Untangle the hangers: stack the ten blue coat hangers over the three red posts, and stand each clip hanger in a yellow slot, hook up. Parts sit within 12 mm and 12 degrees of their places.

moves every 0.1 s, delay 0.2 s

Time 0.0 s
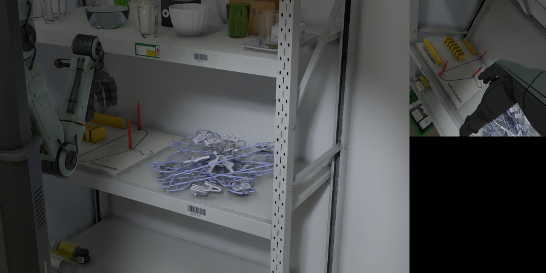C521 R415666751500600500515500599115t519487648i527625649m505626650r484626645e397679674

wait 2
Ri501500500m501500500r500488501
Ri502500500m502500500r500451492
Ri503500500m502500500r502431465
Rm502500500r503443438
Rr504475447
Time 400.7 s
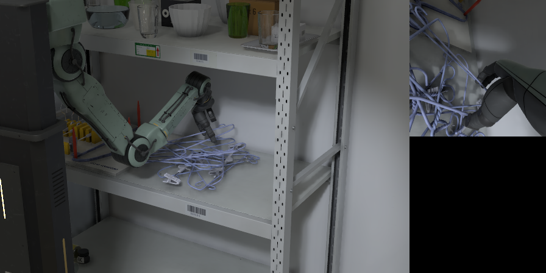C521 R506706803538592503481505598083t520504649i531607650m508606650r486551567e443690715

R501491479505509497500
R501495476506508497500
R502497476507508496500
R502498476507508496500
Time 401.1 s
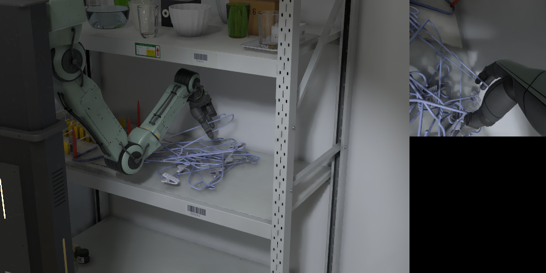C521 R506700795543590503498498600076t519507649i531606650m508599649r486551567e438695708

R501498475507508497500
R502498475507508497500
R501498476507507497500
R497500481506505498500
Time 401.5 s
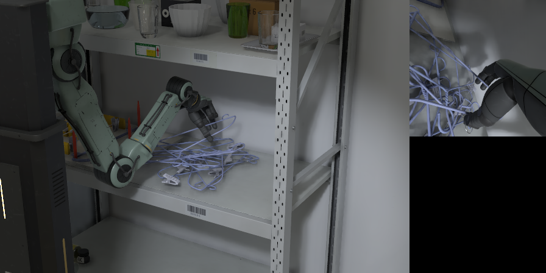C521 R507699784548587508510485598076t519507649i531605650m508599649r486551567e431701697

R493501487504501499500
R491502494501498501500
R491503499500497501500
R495502501499498501500
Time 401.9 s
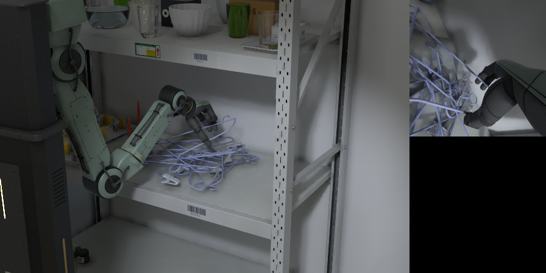C521 R505699777550585513514477596076t519507649i531605650m508599649r486551567e425704690

hold
hold
Rt503526498m500495499
hold
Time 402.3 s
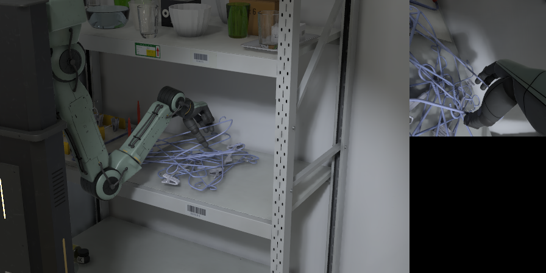C521 R503700777549586514512478597076t519507649i531605650m508599649r486551567e425704690

R500500501500499499500
R500499504502497499500
R500497508504493498500
R501495514507488497500
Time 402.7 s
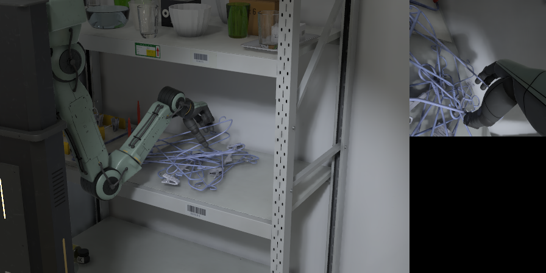C521 R503699778549586516510476597076t520507649i531606650m508599649r486551567e425704690

R501494519510484497500
R502494521511483497500
R502494521511483497500
R503494521512483497500
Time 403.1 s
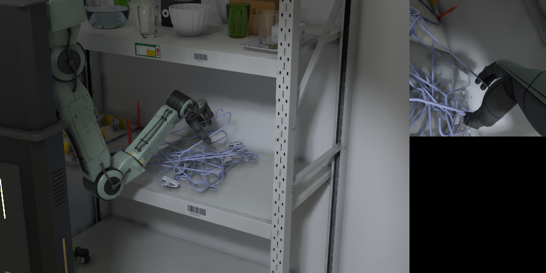C521 R504697787547580537488464592076t520507649i531605650m508599649r486551567e428703690

R503494521512482496500
R503495522512482496500
R503494522511483497500
R503495518503492499500t502520499i498482500
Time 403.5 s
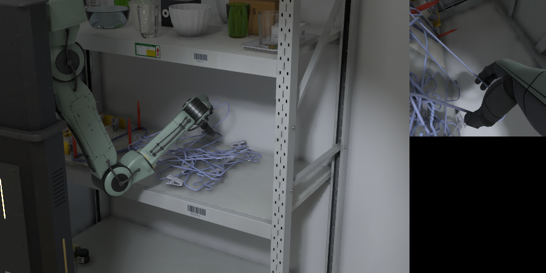C521 R504694797537569562462451578070t519511648i531605650m508597649r486551567e435701693

R502496514494502500500
R501496511488508500500
R501496509485512500500
R501497506487511500500
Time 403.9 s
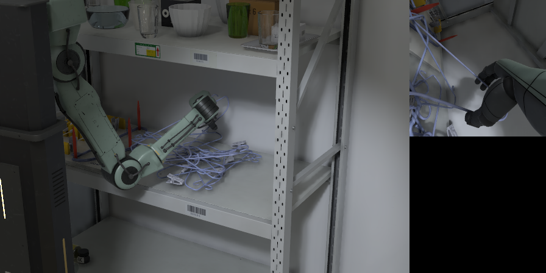C521 R506692804537572558460456580070t518512648i531605650m508597649r486551567e440697699

R501498504491508501500
R501499502495505501500
hold
Rt504520499m500498500
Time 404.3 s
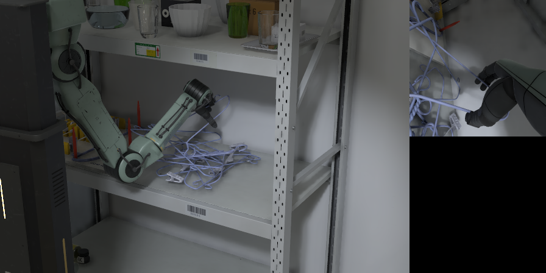C521 R506692805542580542470469590070t518512648i531605650m508596649r486551567e441695704

hold
R500500500
R501500498496502501500
R503501497492504503500
R505502495486506505500
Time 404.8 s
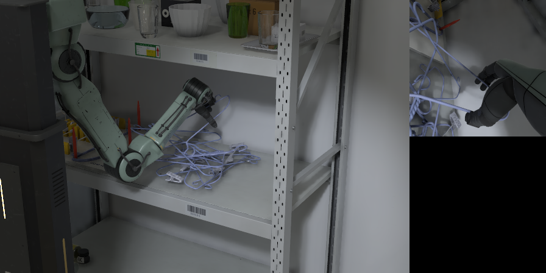C521 R507692805542582539472471591070t519512648i531605650m508596649r486551567e441695705

R507504492481508506500
R507503491480509506500
R505503491483509506500
R497502487491507504500
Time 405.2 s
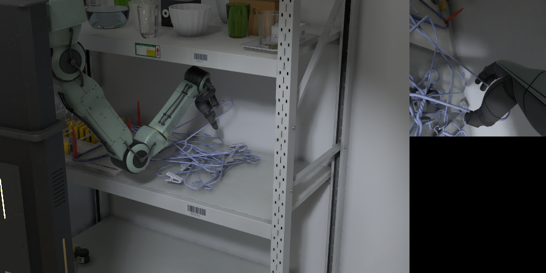C521 R509694800538592513483493598069t520512648i531605650m508595649r486551567e446689713

R488503482500506502500
R484504480504505501500t503520499i499483500
R483504480506504501500
R483505480506504501500
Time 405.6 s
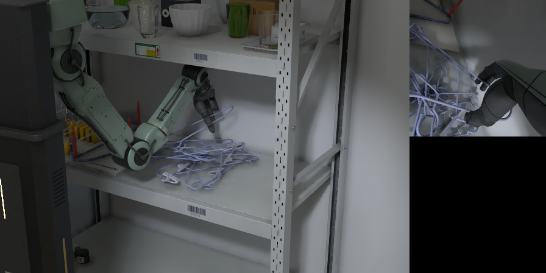C521 R505695793535594506493496600069t520512648i530606650m508595649r486551567e443692710

R484505480506505502500
R487503484505504501500
R491502490503502501500
R495501496
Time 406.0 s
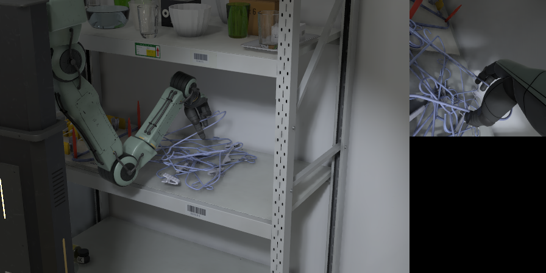C521 R498697785534593514500485599069t520512648i531606650m508595649r486551567e435699700

R499501499500500500500
R500500500
hold
R499499500499500501500
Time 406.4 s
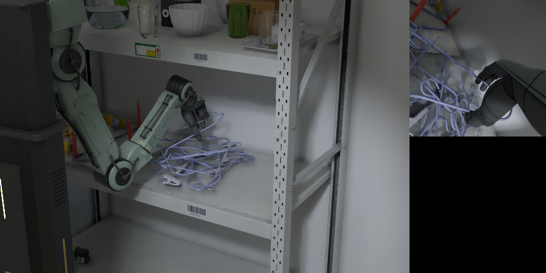C521 R497698784534593515501484599069t520512648i531606650m508595649r486551567e433700698

R497502498499500502500
R494506495498500504500
R488509490497500508500
R484512487496501511500
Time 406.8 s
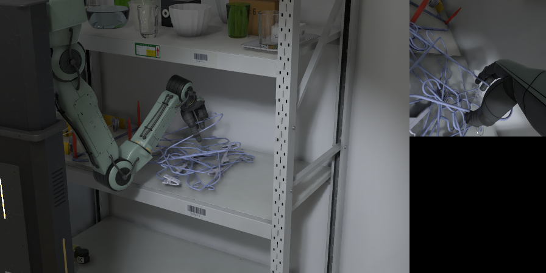C521 R496699783531594513502485599069t520512648i531606650m508595649r486551567e433700698

R484513487496501511500t501519499m500500501
R485513488496501511500t501518499m500497499
R484514487496501512500
R483514487495500512500
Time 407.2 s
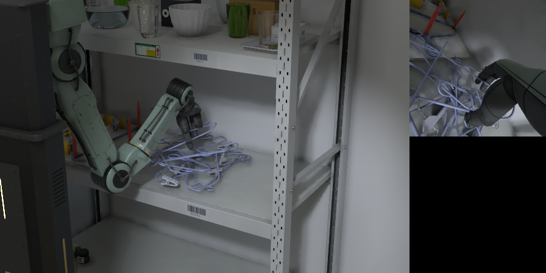C521 R488705777515598508505491599069t520512648i531606650m508594649r486551567e432701695

R484513487495500512500
R488512488496500512500
R501509492496498512500
R514505497496496512500
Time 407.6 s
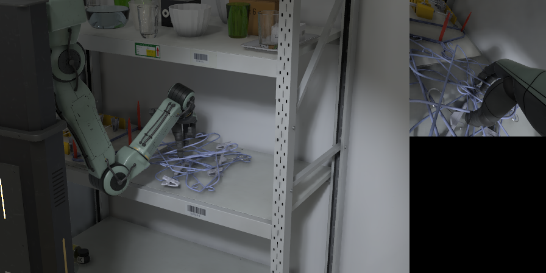C521 R481711771497600502507498600068t519512648i531606650m508593648r486551567e431702693

R524502500497495513500
R527500501497494513500
R522499500497495510500
R514499500498497507500t504518499i498482499
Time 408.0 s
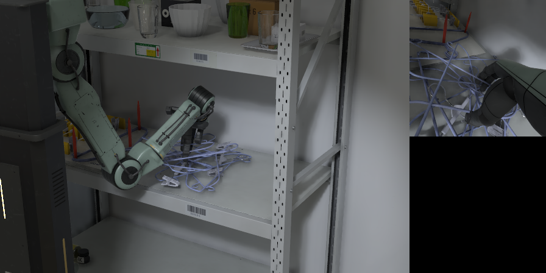C521 R488712770478598496498504600068t519512648i531606650m508593648r486551567e444696699

R506499500i498483499
hold
R500500500500500500500
R500500500
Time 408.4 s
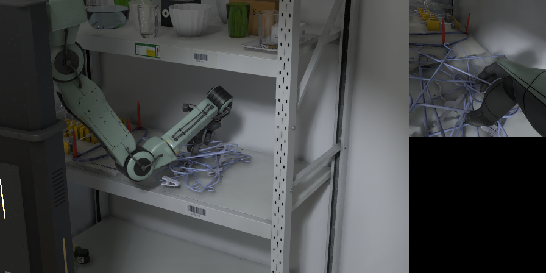C521 R492712770472596493495505600067t520513648i530605649m508592648r486551567e449693701

hold
Rt502513499i499488500
Rt501504500i500496500
Rt500499500i500499500
Ri500500501m500501500
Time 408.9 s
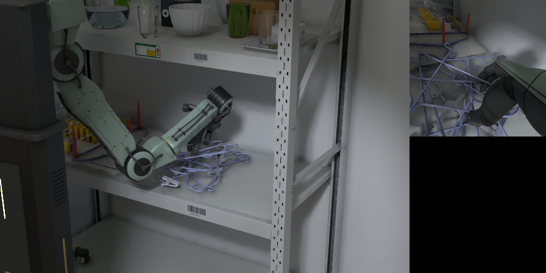C521 R492712770472596493495505600068t520512648i530606649m508592648r486551567e449693701

Rt500499500m500502500
Ri499500500
Rt500498500i500501499m500504500
Rt500494501i500505500m500509501r500499504
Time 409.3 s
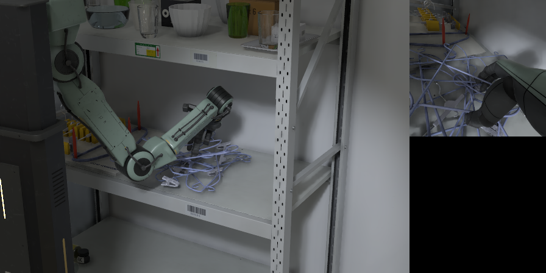C521 R492712770472596493495505600072t519509648i530608650m508594648r486551567e449693701

Rt500490500i500508500m500515501r500498506
Rt501487500i500509501m500516501r500499506
Rt500490500i500509501m500514501r500499507
Rt500491500i500505501m500512501r500499506
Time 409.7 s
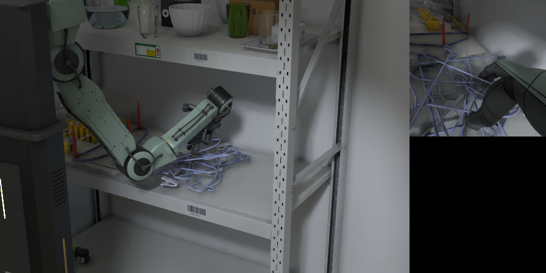C521 R492712770472596493495505600095t519499649i530618649m508609649r487550573e449693701

Rt500494499i500504499m500510500r500499505
Rt500497500
Ri501502499m500504500r500500502
Ri501505499m500501500
